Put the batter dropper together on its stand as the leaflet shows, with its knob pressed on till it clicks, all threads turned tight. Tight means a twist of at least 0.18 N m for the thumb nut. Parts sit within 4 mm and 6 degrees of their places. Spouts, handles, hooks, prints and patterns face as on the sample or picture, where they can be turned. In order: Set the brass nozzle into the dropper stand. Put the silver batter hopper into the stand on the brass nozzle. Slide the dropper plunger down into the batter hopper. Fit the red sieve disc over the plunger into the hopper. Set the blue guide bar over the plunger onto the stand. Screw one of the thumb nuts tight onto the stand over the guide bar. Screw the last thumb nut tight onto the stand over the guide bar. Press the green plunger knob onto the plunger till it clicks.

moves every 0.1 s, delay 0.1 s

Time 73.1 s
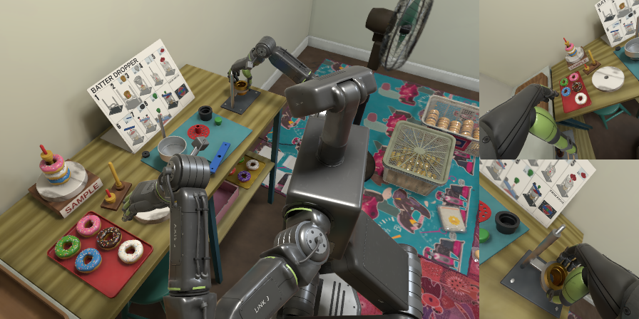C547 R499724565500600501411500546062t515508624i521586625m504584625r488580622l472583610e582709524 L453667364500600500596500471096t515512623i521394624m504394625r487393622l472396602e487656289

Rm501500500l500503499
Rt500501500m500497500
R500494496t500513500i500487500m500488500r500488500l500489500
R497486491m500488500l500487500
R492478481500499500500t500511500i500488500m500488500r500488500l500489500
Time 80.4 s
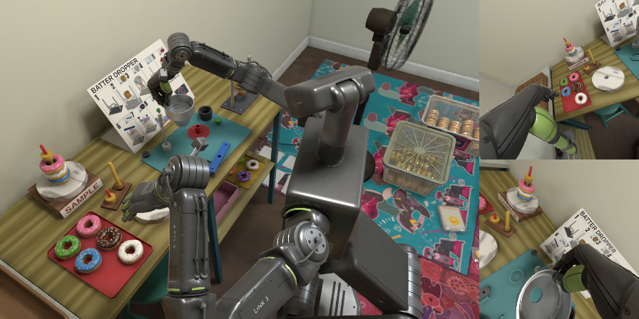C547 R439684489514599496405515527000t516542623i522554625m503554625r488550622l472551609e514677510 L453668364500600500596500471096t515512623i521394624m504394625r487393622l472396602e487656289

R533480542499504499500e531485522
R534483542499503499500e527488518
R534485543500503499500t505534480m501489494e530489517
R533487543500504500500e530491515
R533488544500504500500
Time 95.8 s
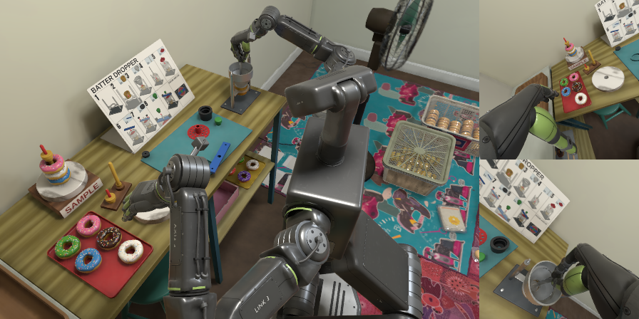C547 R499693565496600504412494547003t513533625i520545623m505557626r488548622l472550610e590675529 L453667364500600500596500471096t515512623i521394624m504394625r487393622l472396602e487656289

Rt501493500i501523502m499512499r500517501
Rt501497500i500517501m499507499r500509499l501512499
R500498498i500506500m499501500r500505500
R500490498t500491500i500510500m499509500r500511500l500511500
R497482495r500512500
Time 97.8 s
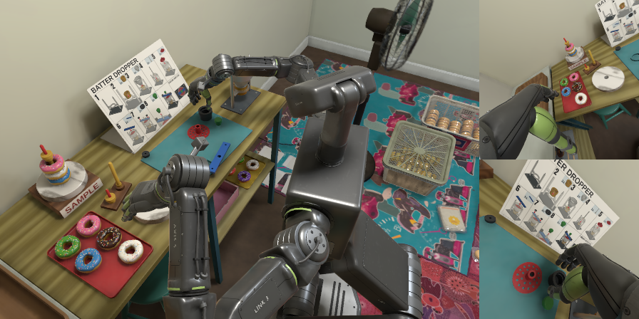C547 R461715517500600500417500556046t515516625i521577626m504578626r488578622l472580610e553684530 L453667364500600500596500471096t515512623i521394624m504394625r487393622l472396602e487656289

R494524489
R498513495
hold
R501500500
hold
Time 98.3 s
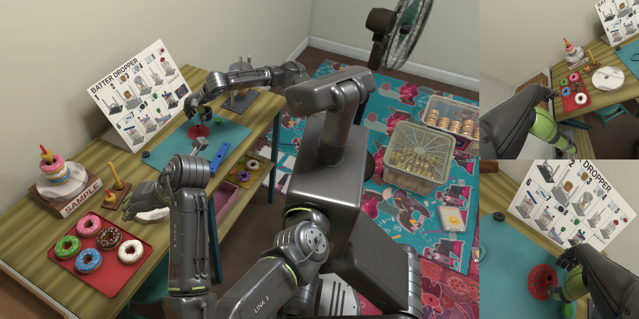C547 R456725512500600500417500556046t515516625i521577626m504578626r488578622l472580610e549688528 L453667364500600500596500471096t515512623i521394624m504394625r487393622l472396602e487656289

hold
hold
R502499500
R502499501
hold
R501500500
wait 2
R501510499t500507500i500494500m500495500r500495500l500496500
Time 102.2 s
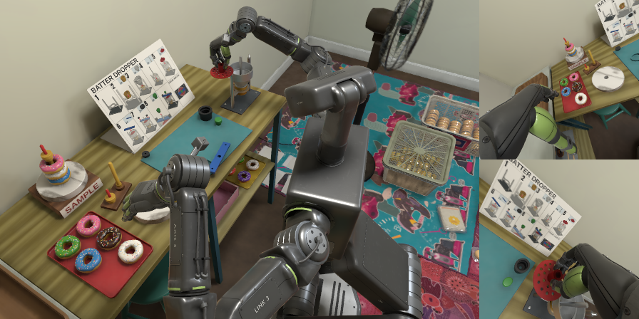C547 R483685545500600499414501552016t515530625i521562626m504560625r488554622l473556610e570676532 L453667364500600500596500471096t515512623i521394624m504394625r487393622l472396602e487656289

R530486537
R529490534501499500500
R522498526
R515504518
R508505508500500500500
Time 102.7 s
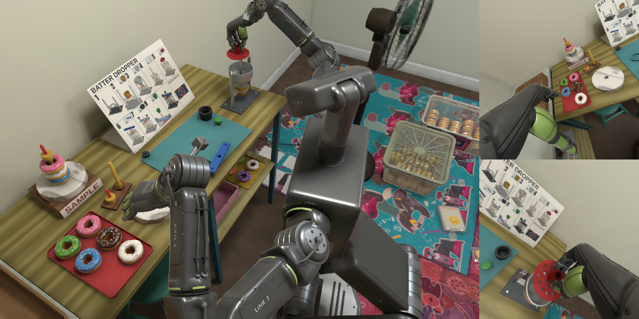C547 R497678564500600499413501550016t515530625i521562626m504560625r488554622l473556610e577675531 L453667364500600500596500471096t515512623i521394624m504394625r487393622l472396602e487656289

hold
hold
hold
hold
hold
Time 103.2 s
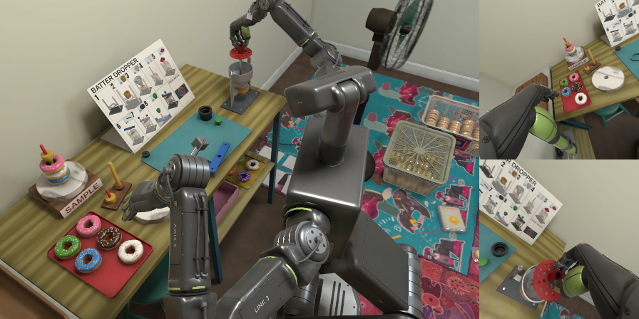C547 R499680566500600499413501550016t515530625i521562626m504560625r488554622l473556610e579675531 L453667364500600500596500471096t515512623i521394624m504394625r487393622l472396602e487656289

R500500498
hold
R501500498
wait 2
R502504500500500502500
R502508500499500503500
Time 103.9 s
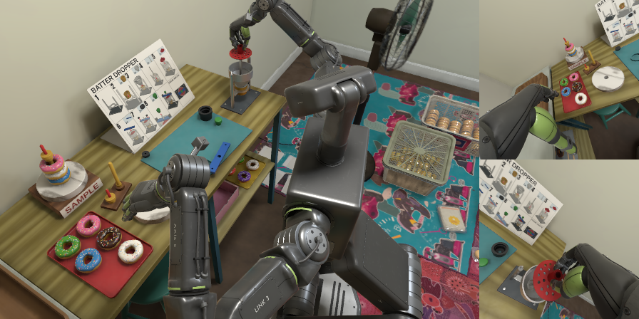C547 R499680566500600499413501550016t515530625i521562626m504560625r488554622l473556610e578675531 L453667364500600500596500471096t515512623i521394624m504394625r487393622l472396602e487656289

R502510500
R501511500
R501516499500500501500
R501522499
R501527499
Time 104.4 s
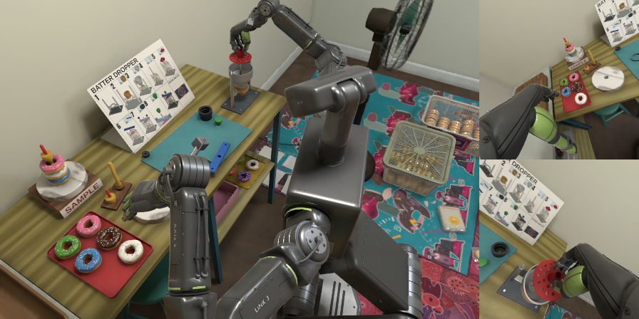C547 R499686566498600498413499550016t515530625i521562626m504560625r488554622l473556610e584676530 L453667364500600500596500471096t515512623i521394624m504394625r487393622l472396602e487656289

R501530499
R501529498
R501526499
R501520499
R501515499
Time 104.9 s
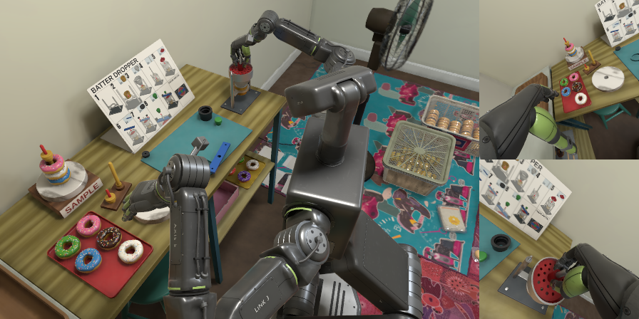C547 R499701566497600498413499550016t515530625i521562626m504560625r488554622l473556610e591675529 L453667364500600500596500471096t515512623i521394624m504394625r487393622l472396602e487656289

R502507499
hold
R501501499
hold
Rt500509498i500492498m500499500
R501501499500498500500t500503499i500497499
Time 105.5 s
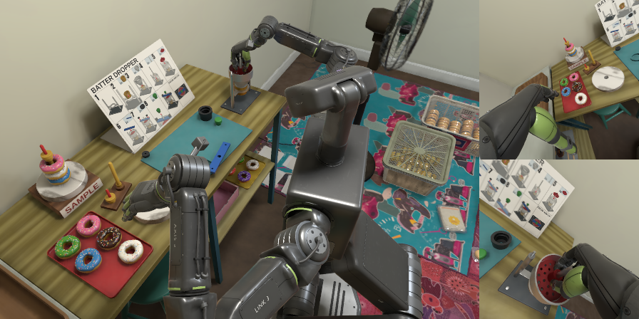C547 R499704566497600498414499550016t515530625i521562626m504560625r488554622l473556610e592675528 L453667364500600500596500471096t515512623i521394624m504394625r487393622l472396602e487656289

R501501499500496500500t500499500i500501500m500501500r500501500l500501500
R501501499500496500500t500497500i500503500m500503500r500504500l500504500
Rt500495500i500505500m500505500r500506500l500506500
Rt501490500i500511500m500511500r500512500l500515500
Rt501494500i500508500l500511500
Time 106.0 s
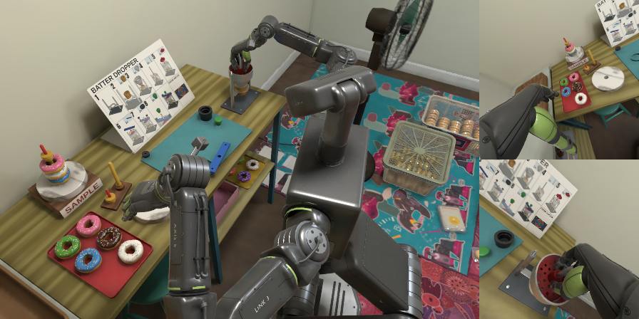C547 R499705566497600497411499546023t514526625i521565626m504563626r488558622l473560610e592675528 L453667364500600500596500471096t515512623i521394624m504394625r487393622l472396602e487656289

Rt500498500r500510500l500511499
Rt500501500r500507500
hold
R502499500
hold
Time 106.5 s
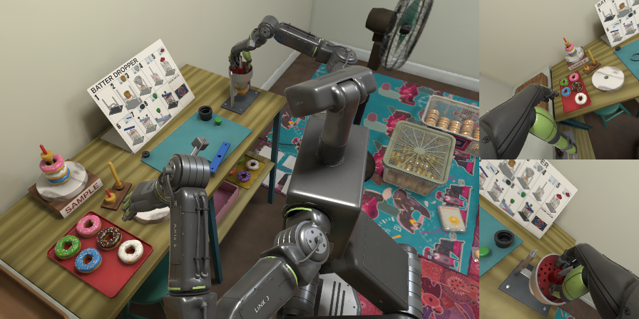C547 R499705566497600497411499546036t515521625i521573626m504572625r488572622l473575609e592675528 L453667364500600500596500471096t515512623i521394624m504394625r487393622l472396602e487656289

hold
hold
R501488499
R501476499
R501470499
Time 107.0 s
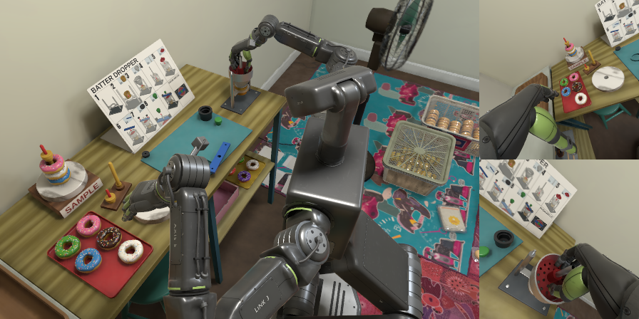C547 R499703566497600497411499546036t515521625i521573626m504572626r488573622l473575609e591675528 L453667364500600500596500471096t515512623i521394624m504394625r487393622l472396602e487656289

R501472499
R501482499
hold
hold
hold
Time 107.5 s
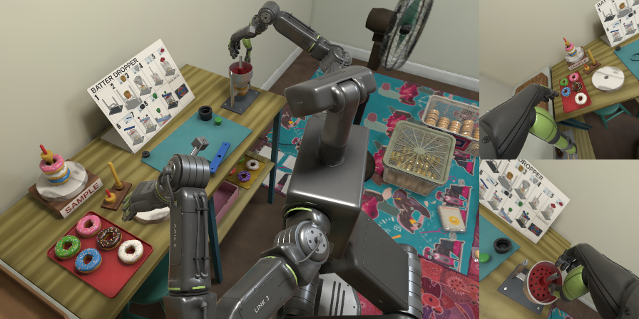C547 R499692566497600498411499546036t515521625i521573626m504572626r488573622l473575609e587676530 L453667364500600500596500471096t515512623i521394624m504394625r487393622l472396602e487656289

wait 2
Rt500497501i499504501m500496498r500499500
Rt500487501i498515501m500483487r500489495l501494499
Rt500476500i496526499m501473469r501471475l504475490
Rt500472498i495526497m502477461r502469455l506466472
Rt500480497i496517497m501490470r501484459l505474457
Rm501499482r500498475l501491466
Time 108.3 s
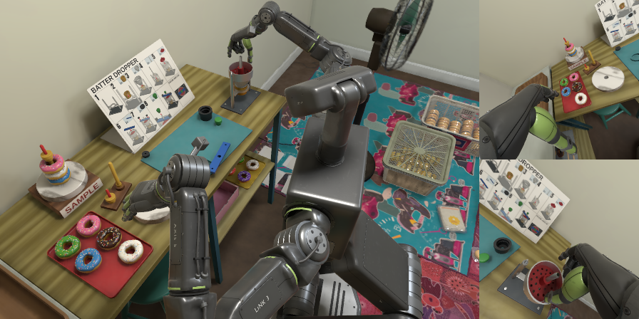C547 R499692566497600498411499546059t515498625i517599626m505545594r489543594l477548596e587676529 L453667364500600500596500471096t515512623i521394624m504394625r487393622l472396602e487656289

Rt500497499m501500491r501500492l500499484
Rm500500495r500500498l501500497
Rm500500498r501500498l501500498
Rr500501497
Rr500500498l500500498
R501499496t500512501i500493501r500500498l500500498
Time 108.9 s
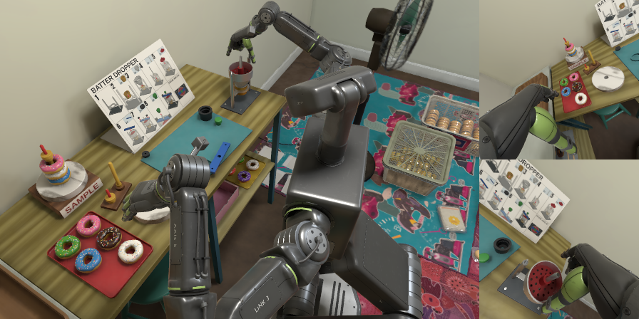C547 R499692566497600498411499546070t515488623i515604624m506543574r490541568l479539562e587676529 L453667364500600500596500471096t515512623i521394624m504394625r487393622l472396602e487656289

R499498488t500516500i500488501
R497498477t500514497i500489500r500500499
R494503464500499500500t500511492i500494498
R492510455500497500500t500510486i500492488
R490515451500497500500t500504494i500490485
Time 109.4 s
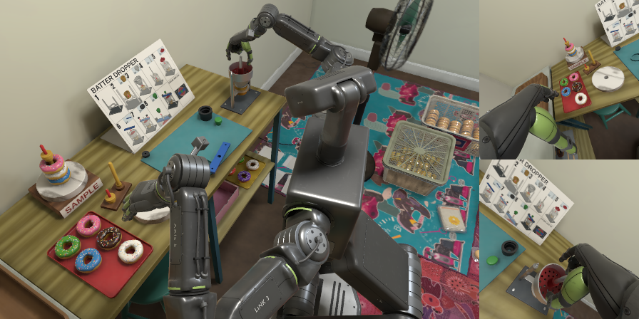C547 R497692557497600498411499546045t515507620i515590625m506543574r490540566l479539560e589675529 L453667364500600500596500471096t515512623i521394624m504394625r487393622l472396602e487656289

R490516450500497500500t500503493i500497492
R491518449500497499500t500502497i500500498
R491520449500497499500t500505496i500498502m500500499r500500499l500500499
R491521450500497500500t500500499i500498498m500500499r500500499l500501500
R491521451500497500500t500503500i500496499l500500499
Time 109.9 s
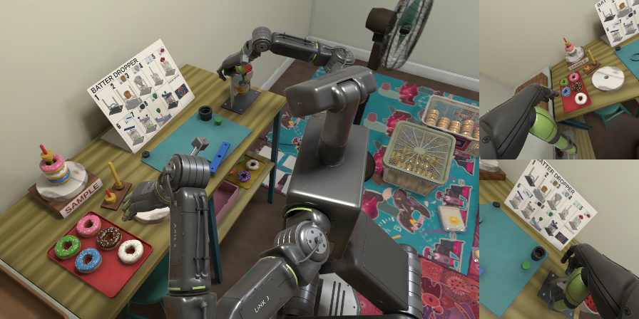C547 R491701531499600498409500541032t515515609i515581614m506544574r490540566l479539559e589676529 L453667364500600500596500471096t515512623i521394624m504394625r487393622l472396602e487656289

R491521451500497499500t500507499i501492497m500500497r500500497l501500498e473506505 Le497500503
R491521451500498499500t500498500i500501498m500500501r500500501l501500500
R490521452500498500500t500496500i500504498l500500501
R491524452500497499500r500500502
R491525452500497499500
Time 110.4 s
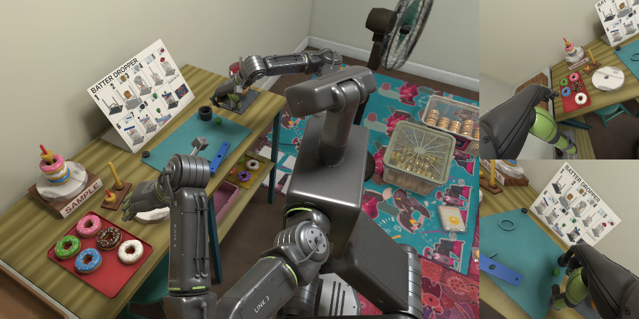C547 R486713505500600499407500537030t515516609i515579611m506543574r490540566l479539559e578679531 L453667364500600500596500471096t515512623i521394624m504394625r487393622l472396602e487656289

R492526453500497500500
R492526455500497500500
R493526460500497500500
R495524470
R497520480
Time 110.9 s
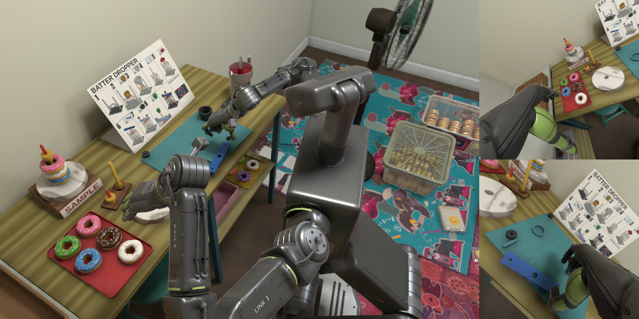C547 R480726482501600500405501532033t515514609i515580610m506543574r490540566l478539559e557687530 L453667364500600500596500471096t515512623i521394624m504394625r487393622l472396602e487656289

R499511490
hold
hold
hold
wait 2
R500500501
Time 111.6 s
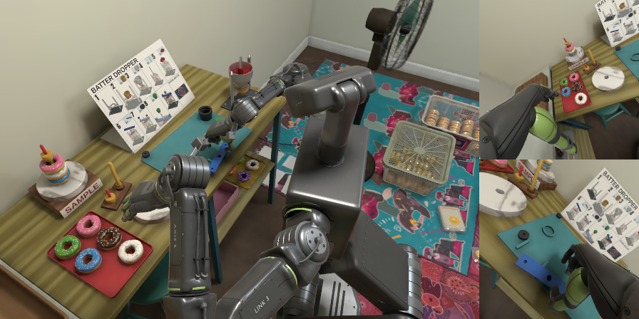C547 R479732476501600500405501531033t515514609i515580610m506543574r490540566l478539559e552691529 L453667364500600500596500471096t515512623i521394624m504394625r487393622l472396602e487656289

hold
R501500500
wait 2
R502510500497500502500t501505497i501495497e505500501
R502520500495500504500
R503523500494500504500i501496498
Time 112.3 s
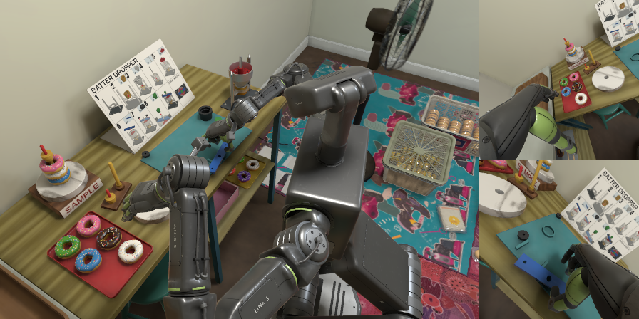C547 R479733477500600498405500531031t516515608i516579609m506543574r490540566l478539559e554690529 L453667364500600500596500471096t515512623i521394624m504394625r487393622l472396602e487656289

R503521500495500504500t500504500i500495500
R502515500497500502500t500504500i500495500
R501510500i500495500
Ri501495500
Ri501495500
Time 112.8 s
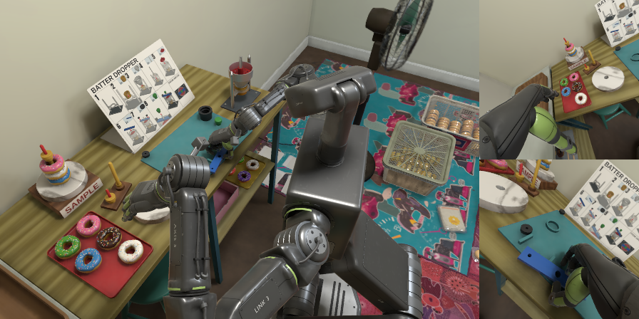C547 R479742477495599491405498531020t516522606i517571607m506543574r490540566l478539559e559693530 L453667364500600500596500471096t515512623i521394624m504394625r487393622l472396602e487656289

R501500499500500501500t501503500i501495500
Rt501504500i500495500
Rt500501500i499500500
R501500500t500502499i500498499m500500499r500500499
Rt500505498i501495497m500500497r500500497l501500498
Rt500507498i501492497
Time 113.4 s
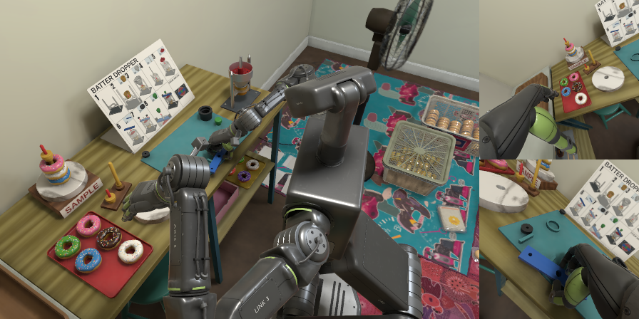C547 R479743476494599491405497531015t517525606i517566608m506543574r490540566l478539559e560693530 L453667364500600500596500471096t515512623i521394624m504394625r487393622l472396602e487656289

Rt500506498m500500497r500500497l501501497
Rt501507498i502491497m500500497r500500497
Rm500500497r500500497l501500498
Rt500507497m500500497r500500497l500500498
R501494500
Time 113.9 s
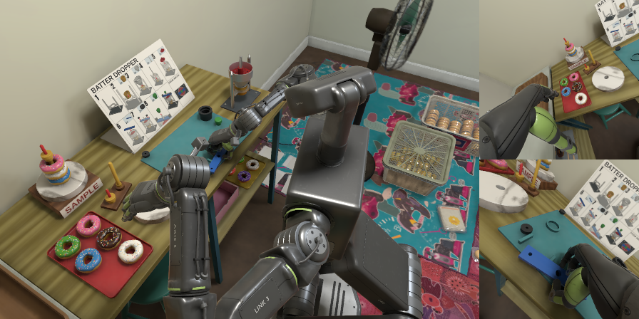C547 R479742477494599491405497531014t517526607i518566608m506544569r490540561l479540556e560693530 L453667364500600500596500471096t515512623i521394624m504394625r487393622l472396602e487656289

R501482501i501491496m500500497r500501497l500500498
R502469507500501500500
R504460517500502500500m500500497r500501498l500501498
R506457526500502500500
R508458534501503499500
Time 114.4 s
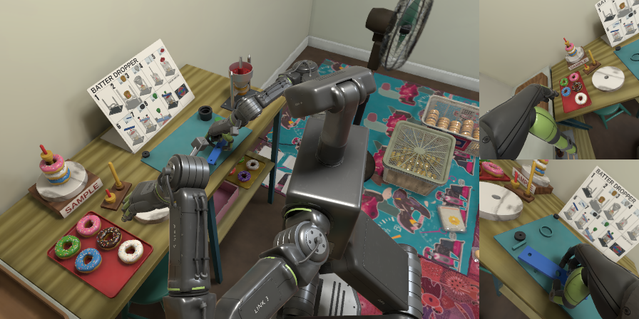C547 R480731480494599491405497533014t517526607i518566608m506544565r490541558l479540553e562688531 L453667364500600500596500471096t515512623i521394624m504394625r487393622l472396602e487656289

R509461539501503498500m500501499r499501499l500501499
R510464542501503498500
R510467544502503499500
R510469545502503499500m500501499r500502499
R511471546502504499500
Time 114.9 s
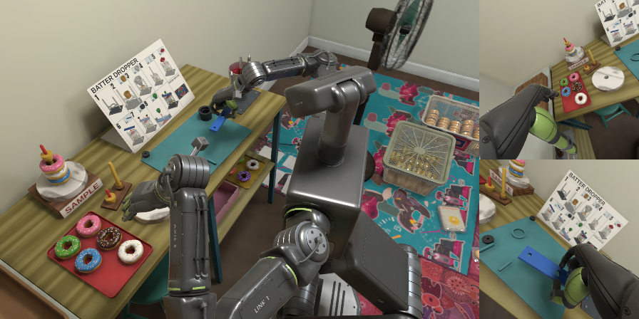C547 R484711501496600493407499537014t517526607i518566608m506545563r490542556l478542551e577679531 L453667364500600500596500471096t515512623i521394624m504394625r487393622l472396602e487656289

R511472546502504499500
R511474547502503499500
R511476548501503498500
R511477549502503499500
R512478550502504499500
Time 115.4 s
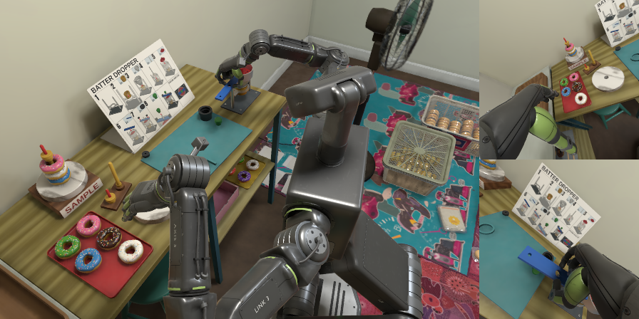C547 R490696526498600496410500543015t517526607i518566608m506545562r490543556l478542551e585676530 L453667364500600500596500471096t515512623i521394624m504394625r487393622l472396602e487656289

R512480550502504499500
R511483550502503499500
R511487551502503499500
R512492550501503499500
R510499541501502500500
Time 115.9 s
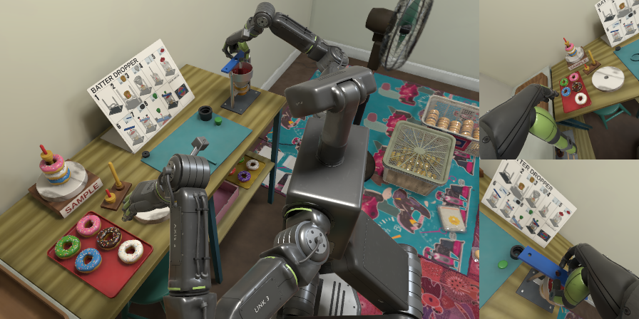C547 R496686554500600498412501548015t517526607i518566608m506545562r490543556l478542551e584676530 L453667364500600500596500471096t515512623i521394624m504394625r487393622l472396602e487656289

R507508528
R504511515501501500500
R503506505
hold
hold
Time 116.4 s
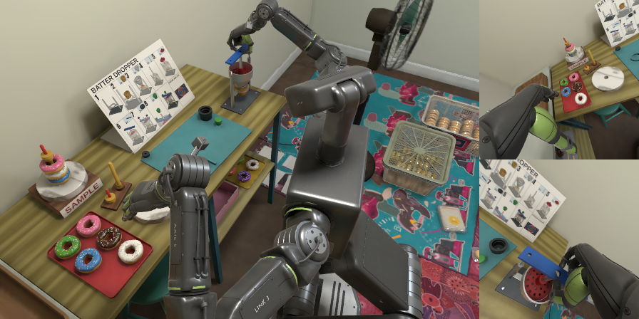C547 R499688568500600498413501550015t517526607i518566608m506545562r490543556l478542551e583676530 L453667364500600500596500471096t515512623i521394624m504394625r487393622l472396602e487656289

hold
hold
R501500498
R501500497
hold
hold
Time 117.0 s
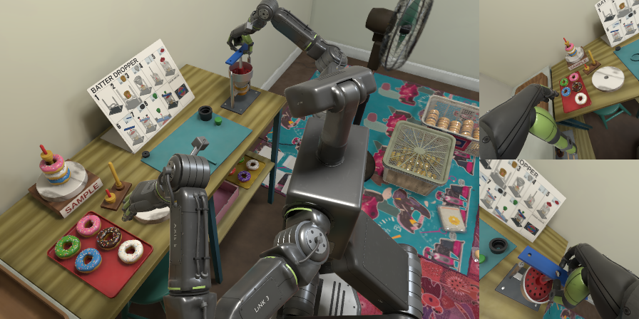C547 R499688567500600499413501550015t517526607i518566608m506545562r490543556l478542551e583676530 L453667364500600500596500471096t515512623i521394624m504394625r487393622l472396602e487656289

hold
R502503499498500499500
R503507499496499498500
R502510499496499499500
R501510499
R501511499
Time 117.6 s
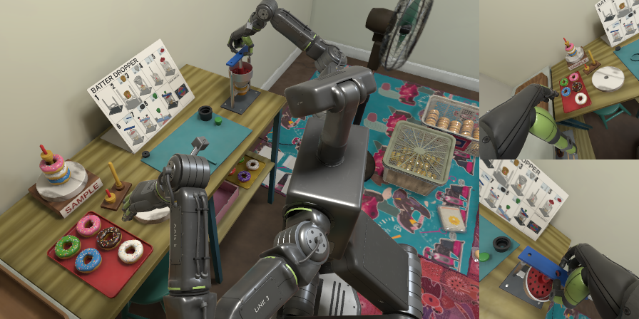C547 R499691567502600495413504549015t517526607i518566608m506545562r490543556l478542551e583676530 L453667364500600500596500471096t515512623i521394624m504394625r487393622l472396602e487656289

R501513499
R501512499
R501509499
R501505499
hold
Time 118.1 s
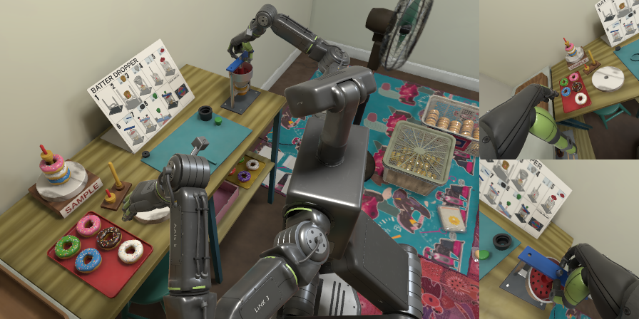C547 R499697567502600494413504549015t517526607i518566608m506545562r490543556l478542551e586676530 L453667364500600500596500471096t515512623i521394624m504394625r487393622l472396602e487656289

hold
R501500498
hold
R501502499499500499500
R501503499
R501505499
R501505499
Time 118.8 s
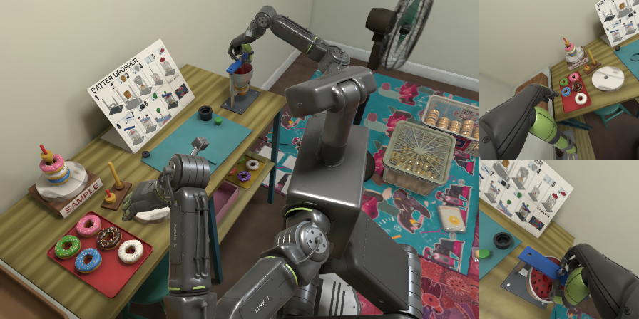C547 R499698567502600493413506549015t517526607i518566608m506545562r490543556l478542551e586677530 L453667364500600500596500471096t515512623i521394624m504394625r487393622l472396602e487656289

R501505499
R501506498
R502506498
R502505499t499507496
R501503499
